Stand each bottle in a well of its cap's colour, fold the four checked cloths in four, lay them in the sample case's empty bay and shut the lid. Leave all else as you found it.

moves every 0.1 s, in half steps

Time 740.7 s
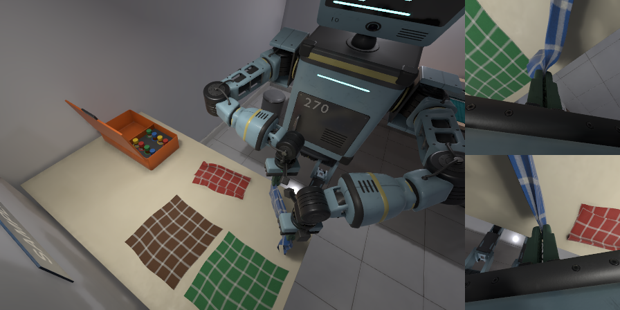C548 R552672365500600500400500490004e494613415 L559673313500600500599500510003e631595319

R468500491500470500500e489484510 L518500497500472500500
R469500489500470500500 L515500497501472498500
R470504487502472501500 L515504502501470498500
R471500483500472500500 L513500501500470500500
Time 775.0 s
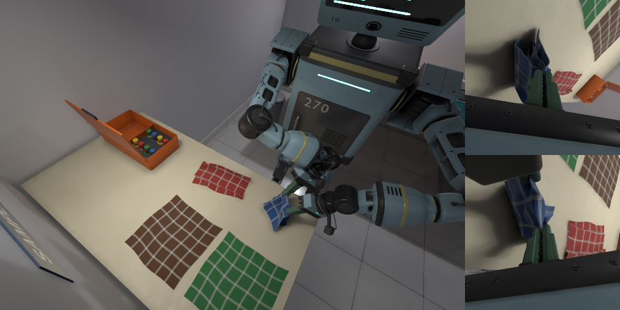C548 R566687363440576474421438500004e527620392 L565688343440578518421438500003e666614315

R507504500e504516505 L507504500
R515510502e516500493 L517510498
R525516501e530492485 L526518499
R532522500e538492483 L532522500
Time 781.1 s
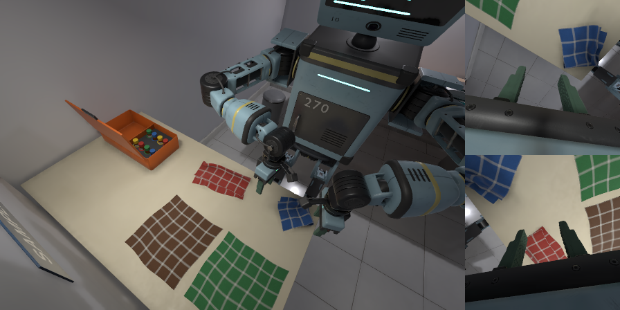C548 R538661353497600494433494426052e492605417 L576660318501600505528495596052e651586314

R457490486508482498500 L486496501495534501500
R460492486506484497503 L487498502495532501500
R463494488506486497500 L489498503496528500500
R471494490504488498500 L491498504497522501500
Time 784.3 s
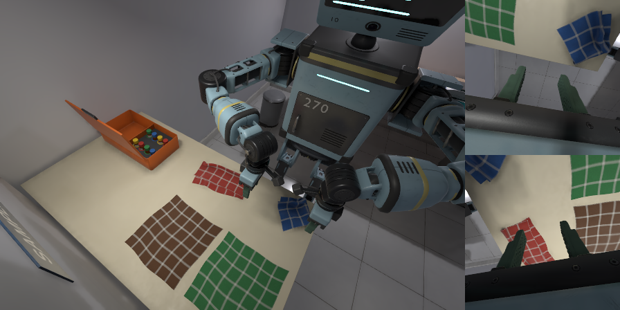C548 R526659349500600500445500416055e490603418 L572659319500600499555500584052e646585315

R502514501501500498500e498526496 L500514500501500498500e501524491
R502534501504500498500e491560492 L502534501504500498500e501554479
R501552503e484586488 L502552501e500576468
R500552500e482590487 L500552500e501580466
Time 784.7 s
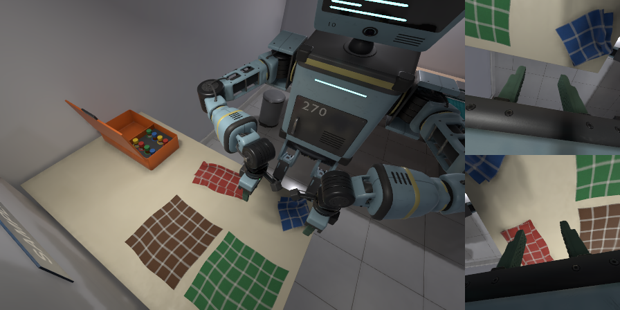C548 R527667350502600502445503416055e489614416 L573666320502600502555498584052e646596311

R500550500500500500500e484586488 L500550500500500500500e501580470
R500542500e487574487 L500540500e501572475
R500534500e488568488 L500534500e502566478
R501532498e490564489 L500534500e501562482
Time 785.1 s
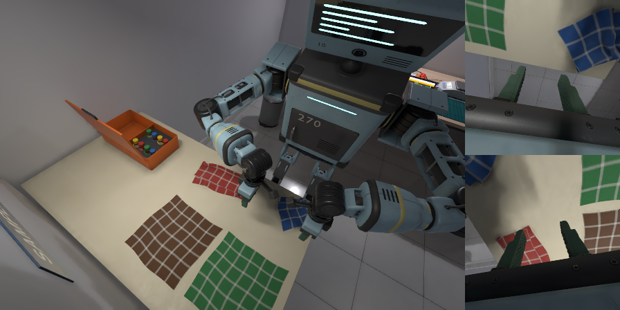C548 R527677350502600503445503416055e486632414 L573677320502600502555497584052e646612305

R501534498499500502500e492562490 L500534500499500502500e500562484
R498532499e493560491 L498532499e499560486
R500534500e495560492 L498536499e498562487
R499534497497500501500e495558492 L498534499497500501500e499562490
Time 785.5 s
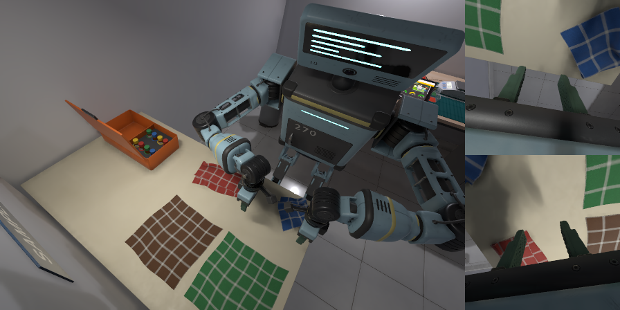C548 R527685350501600502445502416055e484645412 L573684320501600501555498584052e646626302

R499534497e498558492 L501532498e499562490
R500532500e500560493 L501532498e500564493
R500524500e501556491 L499526497e499560495
R499514497499500502500e502542492 L498514499499500502500e498548496
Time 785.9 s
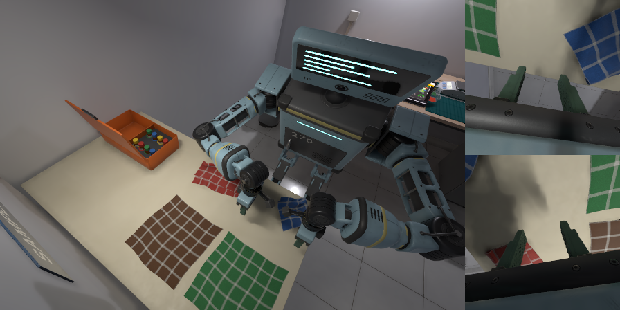C548 R526691349501600501445501416055e484658410 L573691319501600500555499584052e646639301

Re503522495 Le498526499
hold
hold
R500502500
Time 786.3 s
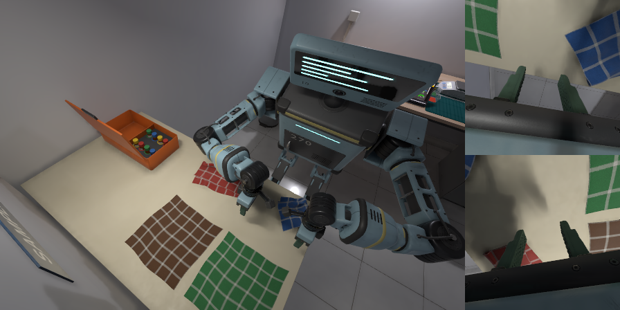C548 R526692349500600500445500416055e484661409 L572691319500600499555500584052e646643300

R500502500 L500502500
B500499500
B500495500
B500489500
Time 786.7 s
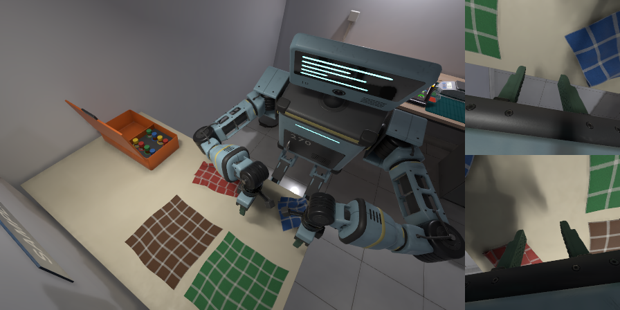C548 R525692350500600500445500416055e484661410 L572691320500600500555500584052e646643301

B500482500
B500476500
B500472500
B500469499
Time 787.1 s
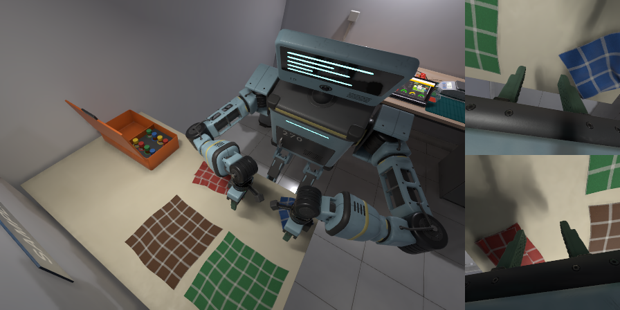C548 R516692356500600500445500416055e476661415 L562691326500600500555500584052e638643306

B500467499
B500466500
B500466500
B500468500
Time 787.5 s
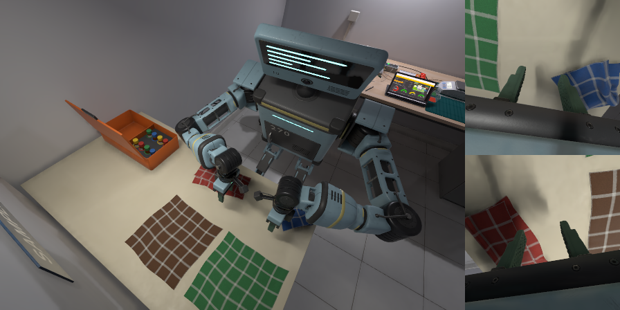C548 R504692364500600500445500416055e463661423 L550691334500600500555500583052e625643314

B500471500
B500476500
B500481499
B500487499
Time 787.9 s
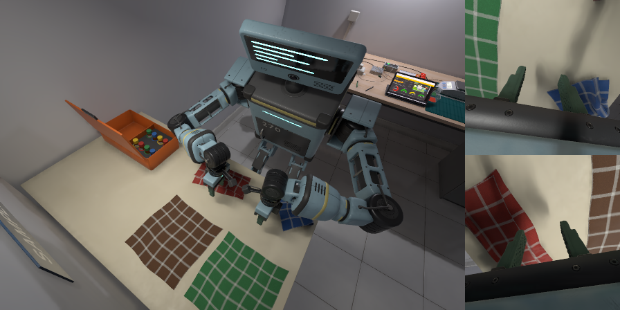C548 R495692370500600500445500416055e454661430 L541691340500600500555500583052e616643320

B500493500
B505497506
B517496519
B532492535
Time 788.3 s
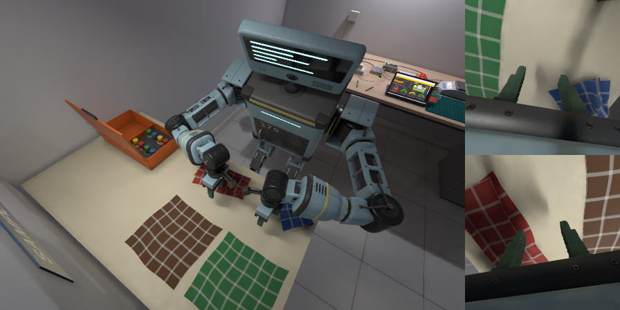C548 R495691365500600500448500414055e451661426 L542691336500600499552501585052e615643320

B543488546
B545487547
B538489540
B523494526
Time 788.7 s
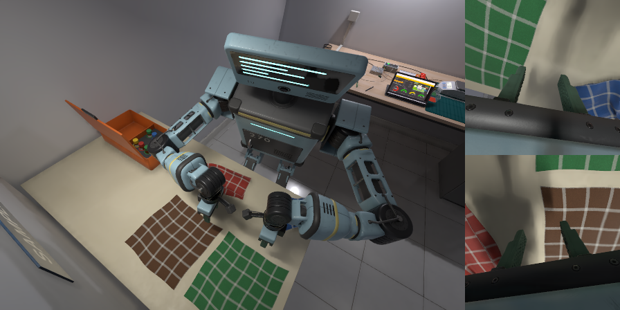C548 R492692341500600501460501408055e442661396 L542692319500600500541500591052e619643313

hold
hold
hold
hold
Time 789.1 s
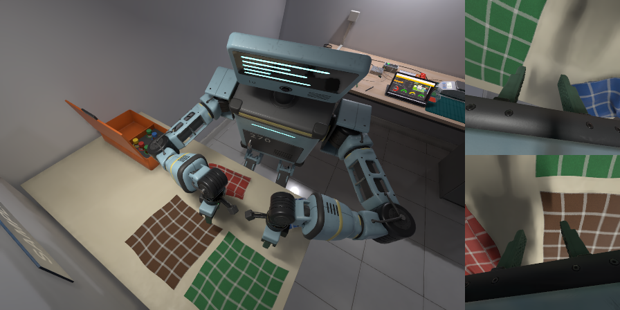C548 R494691341500600500461500408055e442661393 L544691319500600500540500592052e620643313

hold
hold
hold
R502500489500502500500e500486493 L499500486500502500500
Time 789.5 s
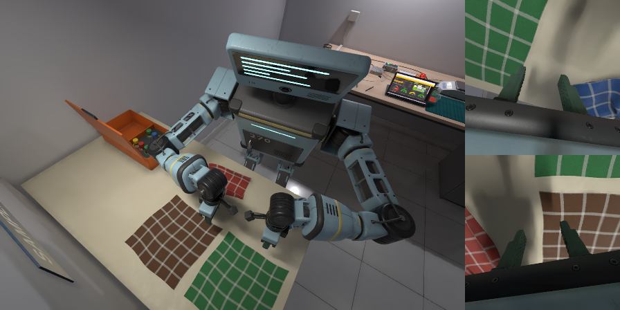C548 R493692340500600500460501408055e442661393 L544691319500600500540500592052e620643313

R502502473500504500500e500472484 L499502467500504500500
R505504456500506500500e505460475 L499504446500506500500
R506506446500506500500e511452469 L499506434500506500500
R506504439500508500500e520456466 L500506426500508500500
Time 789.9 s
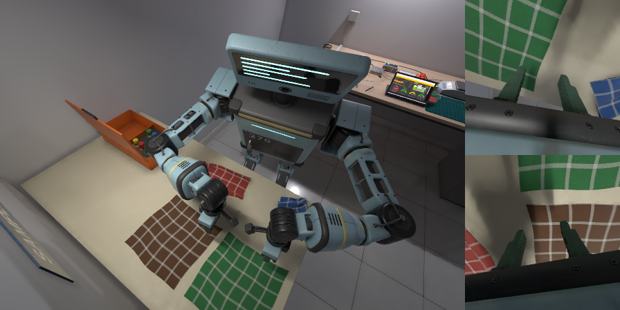C548 R494693330500600501456501410055e443653387 L543692306500600500544500590052e620642313

R505504436500508500500e530474464 L499506423500508500500
R505504436497508501500 L497506422500508500500
R505506436497508501500 L497506422499508502500
R507504437499510502500 L499504423499508502500
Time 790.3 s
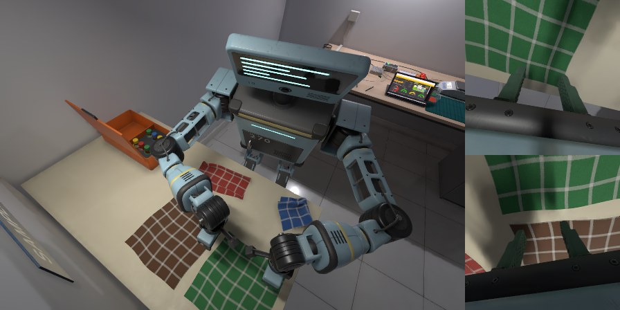C548 R495694316500600500450500413055e451649380 L543694289500600500550500587052e617642312

R508504440500508500500 L499504427500508500500
R505504447498506499500 L498504436498506499500
R504504458497506501500 L498504448498506499500
R502502469 L499504462
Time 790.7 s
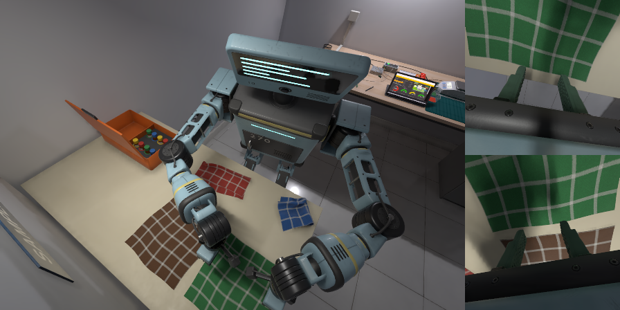C548 R497694306500600500446500416055e460647374 L543694276501600500554499584052e611641312

R503500479500504500500 L499502474499502502500
R502500489500502500500 L499500486499502502500
L500500496
hold
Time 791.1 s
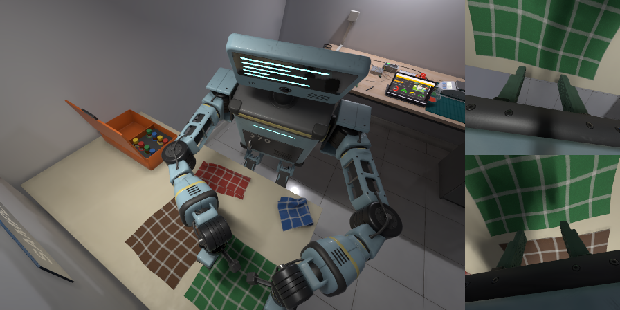C548 R497694303500600500445500416055e462647372 L543694274500600500555500584052e609641312

hold
R493518500 L493518500
R486534504500502500500 L486536501
R485548505 L486552501500502500500
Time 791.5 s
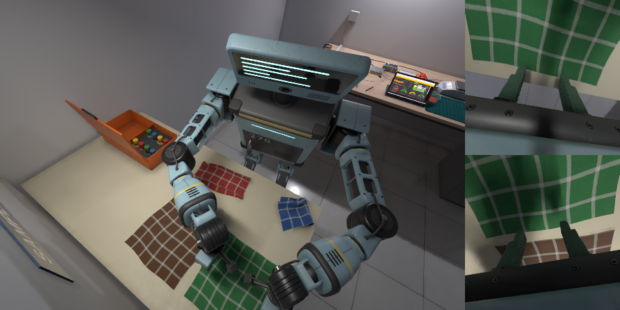C548 R495699304500600500445500417055e462649373 L541700274500600500555500584052e607642313

R489550503 L488554500
R496546502 L495548501
R499532502 L500534500
R500516500 L500518500
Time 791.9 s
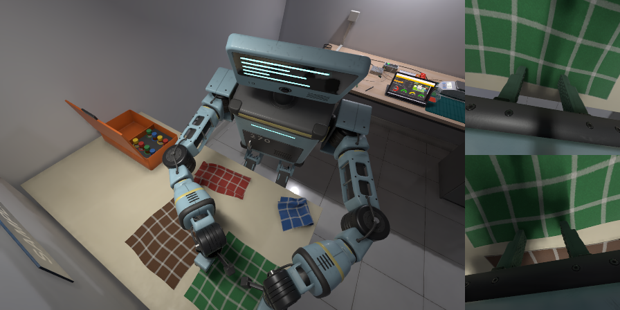C548 R494708304500600500445500417055e461653374 L540709274500600500555500583052e605647314

R500504500
hold
hold
R500502500
R500506500 L500504500
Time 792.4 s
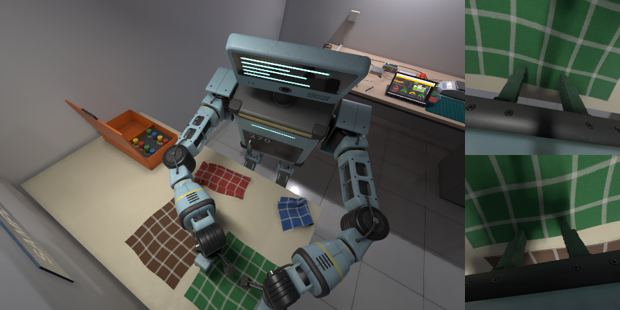C548 R494708304500600500445500417055e462654374 L540709274500600500555500583052e605647314

R500510500 L500510500
R500512500 L500512500
R500510500 L500510500
R500510500500500500497 L500508500
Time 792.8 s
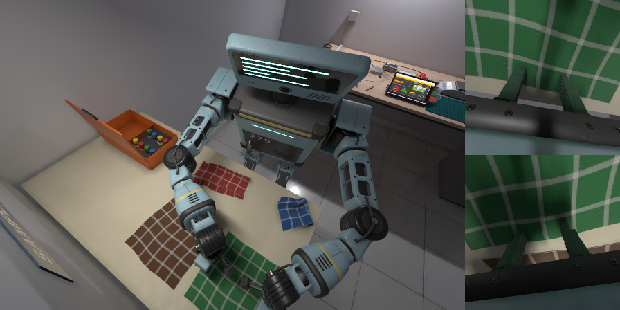C548 R494710304500600500445500417055e462654374 L540711274500600500555500583052e605648314

R500510500500500500496 L500510500
R500508500500500500509
R500508500500502500497 L500510500501500498496
L500508500
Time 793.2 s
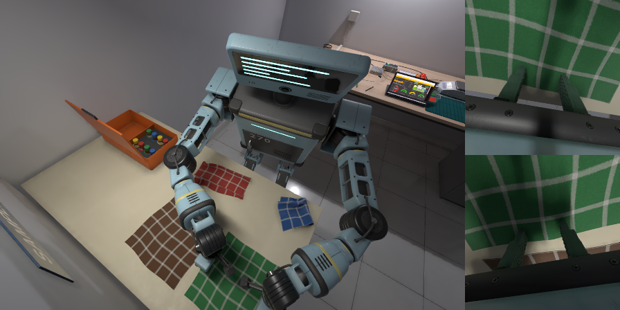C548 R494710304500600500444500417048e462655374 L540711274500600500555500583051e604648314

hold
hold
R498508499500500500495 L500508500500500500494
hold
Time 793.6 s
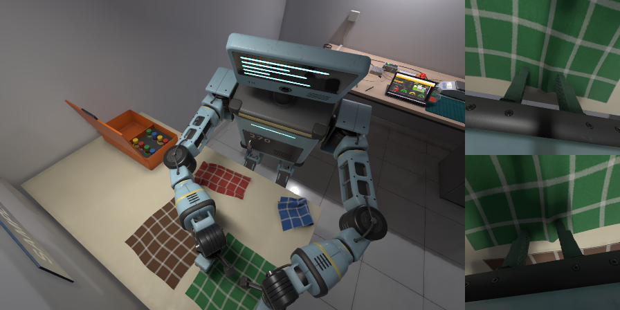C548 R494710304500600500444500417043e462655374 L540711274500600499555500583043e604648314

hold
L500508500502500501500
R498508499500500500495 L500508500502500501496
hold
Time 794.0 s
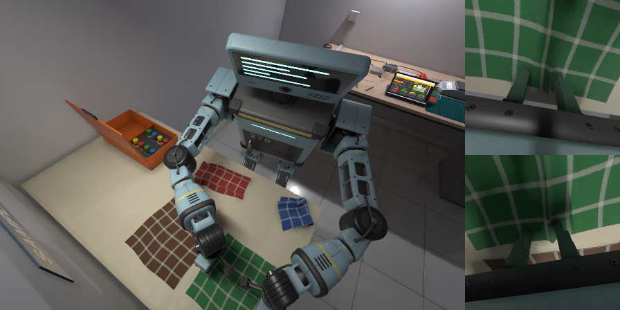C548 R494710304501600500444500417038e462655375 L540711274500600500556500583039e605648314

R498508499502500501495 L501508498500500500494
hold
R499508502500500500495 L501508498500500500495
hold
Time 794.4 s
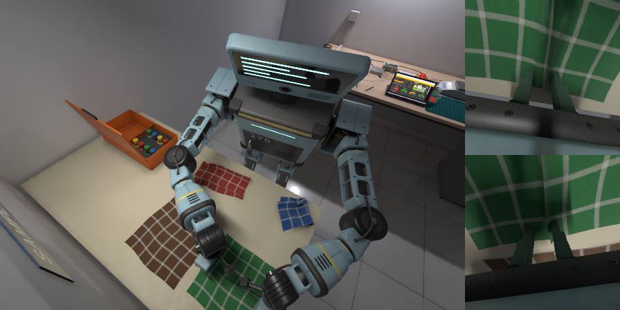C548 R494710304500600500444500417028e462655374 L540711274500600500556500583028e605648314

R498508499500500500495 L500510500500500500495
hold
R498508499502500501495 L503508499500500500495
hold
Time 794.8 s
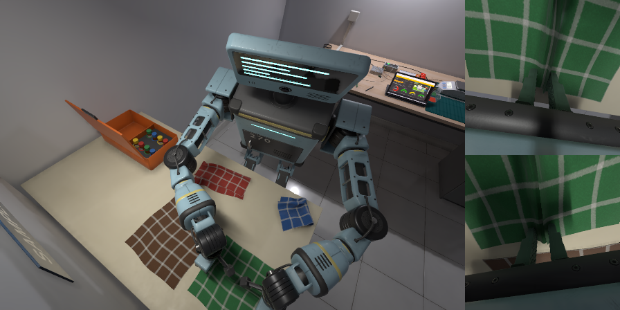C548 R494710304500600500444500417019e462654374 L540711274500600499556501583019e605648314

R497508501500500500495 L501508498501500498495
hold
R497508501500500500493 L500508500500500500493
R500508500502500501493 L500508500502500501493
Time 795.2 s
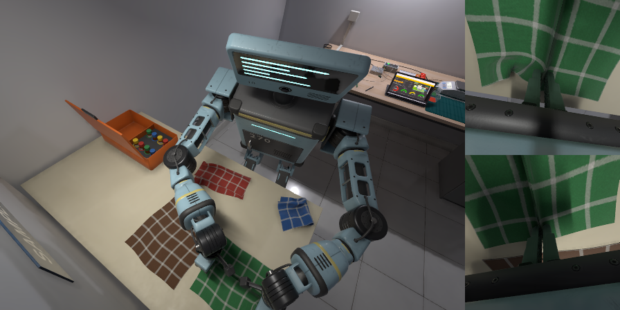C548 R494710304500600500445500417004e462655375 L540711274500600499556500583008e605648314

R500508500502500501495
L501508498500500500500
R497508501
hold
L500510500
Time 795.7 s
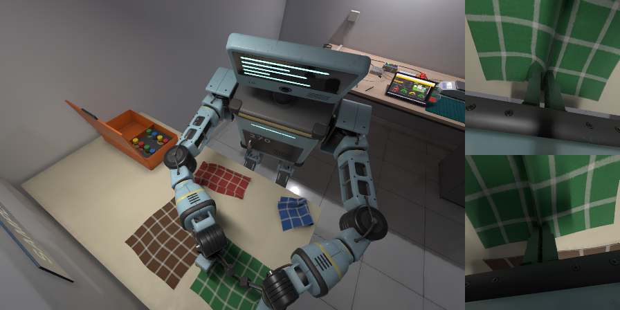C548 R495710304500600500445500417003e462655374 L540711274500600499556500583008e605648314

R497510501
L501508498
hold
R497508501
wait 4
R497510501
hold
L500510500
R497508501
hold
L501508498
hold
R497510501
hold
R497508501
hold
hold
hold
R497510501
hold
R497508501
L500510500
hold
L501508498
R497510501
hold
hold
R497508501
L500510500
hold
L501508498
R497510501
hold
R497508501
hold
hold
hold
R497510501
hold
hold
R497508501 L500510500
hold
hold
hold
R498498499 L500498500
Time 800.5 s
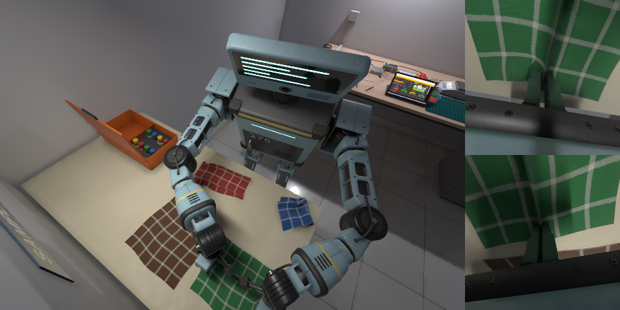C548 R494710304500600500445500417003e462655374 L540711274500600499556500583008e605648314

R498486499500502500500 L500486500
R501470498 L498470499
R501456498 L499456502502500501495
R503448499 L499450502
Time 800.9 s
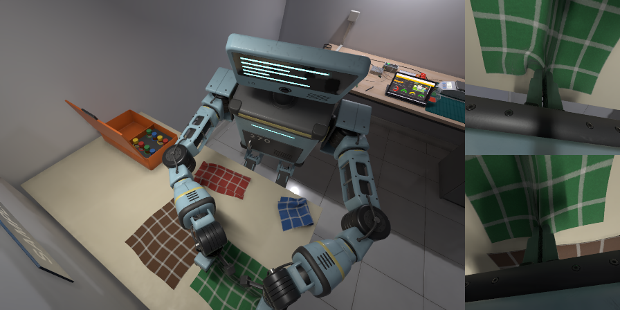C548 R494704304500600500444500417003e461652374 L539705274500600500556500583003e605645313

R500448500 L500448500
R500448500 L500448500
R500446500 L500448500
R500448500 L500448500
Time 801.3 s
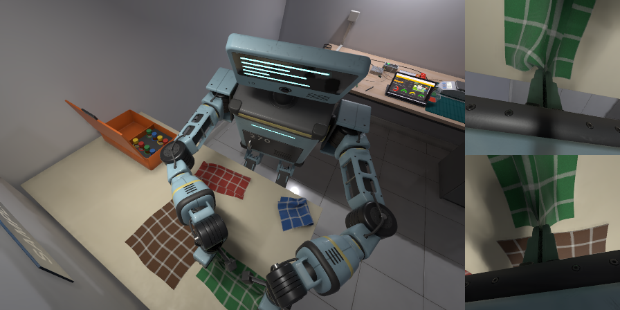C548 R495692304500600500444500417003e461647373 L539693274500600500556500583002e606640313

R500448500 L501448498
R501450498 L501450498
R500452496e504466493 L498452499501498498500
R495460492 L496460495
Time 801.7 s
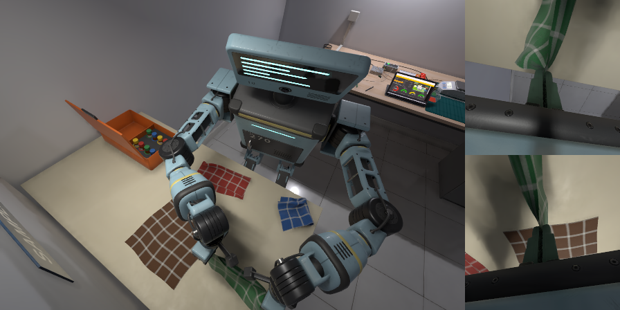C548 R495681304500600500444500417003e461641372 L539682274500600501555499583002e605634312

R493468489 L496466491
R494478490 L498478492
R498484492500498500500 L497484494
R499492495 L498492496500498500500
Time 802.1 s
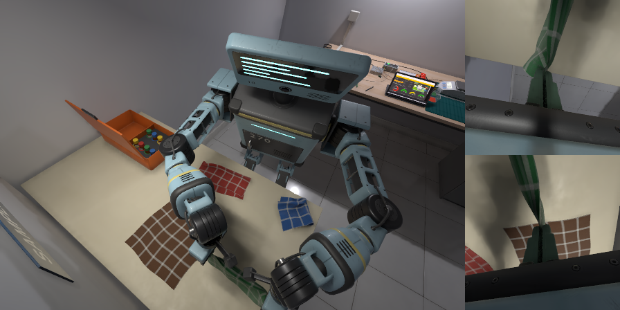C548 R494675302500600500445500417003e463637371 L539676272500600501555499583002e603631312

hold
L500500500
hold
hold
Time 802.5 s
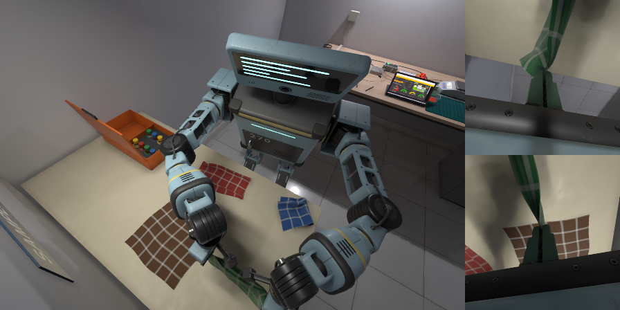C548 R494675301500600500445500416003e463637370 L539676272500600501554499584002e602631312

hold
hold
hold
hold
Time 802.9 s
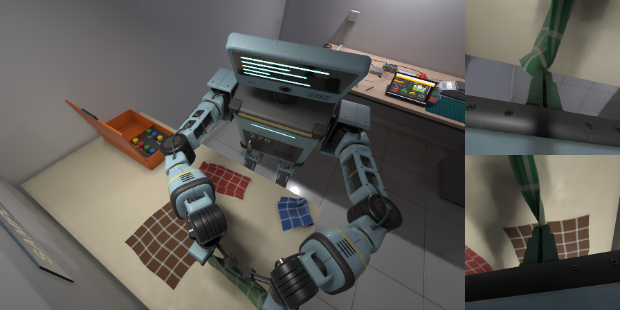C548 R493675301500600500445500417003e463637371 L539676272500600501554499584002e603631312

hold
hold
hold
hold
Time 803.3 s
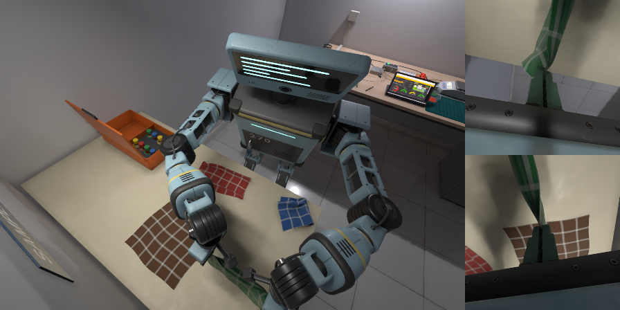C548 R493675301500600500445500417003e463637371 L539676272500600501554499584002e603631313

hold
hold
hold
R502508504 L502508504
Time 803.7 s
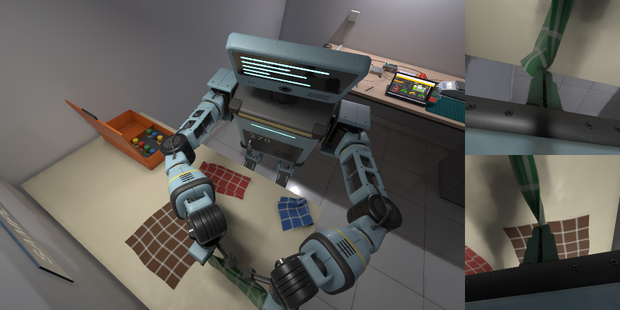C548 R493675301500600500445500417003e463637371 L539676272500600501554499584002e603631312

R505518508499500502500 L505518508499500502500
R507530511495500504500 L507530509494500503500
R510536515490500506500 L509534512490500506500
R509538517484500511500 L511538516484500511500
